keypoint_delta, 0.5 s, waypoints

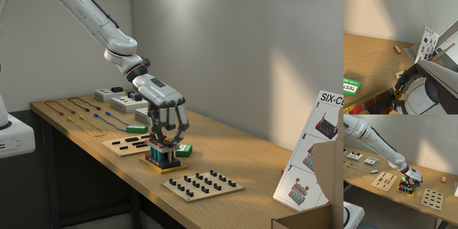R -28 465 1620, 0 100 0, 88 0 -48, 26, tips 21 43 176, 34 90 179, 9 90 178, -14 57 94, -31 56 84. Camera 567, -1 24 97, 100 3 0

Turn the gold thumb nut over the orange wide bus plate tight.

R500500500521500489480500511t501510498i499492498m500492498r500501496l501501497
